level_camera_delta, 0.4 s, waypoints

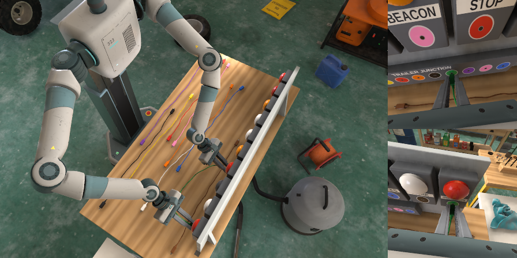R -30 1233 199, 60 71 -37, -52 0 -85, 14. L 141 1367 488, 60 72 -36, -52 0 -86, 14. Base. Camera 1446, -2 89 46, 100 2 0

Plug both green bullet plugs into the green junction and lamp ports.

R514499491499500499486 L514499491500500500486 B499500500
